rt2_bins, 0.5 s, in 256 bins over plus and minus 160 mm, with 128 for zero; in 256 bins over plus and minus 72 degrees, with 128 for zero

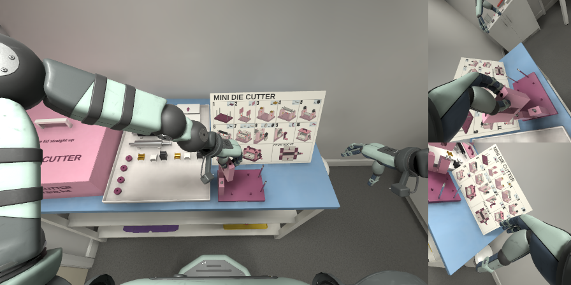R 388 -412 240, 2 -1 -100, 94 34 1, 81, tips 13 -10 103, 18 89 104, 4 90 105, -10 90 102. L 413 -48 221, 1 1 -100, -38 93 1, 13, tips 12 -28 104, 20 -53 105, 6 -53 105, -8 -36 47. Base. Head 0 55. Camera 125 -3 741, 58 0 -82, -1 -100 0

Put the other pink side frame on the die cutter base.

0 128 128 128 128 128 128 0 128 128 128 128 128 128 128 128 128 128 128 128 128 128 128 128 128 128 253 128 128 128 128 128 128 128 128 128 128 128 128 148 140 106 128 128
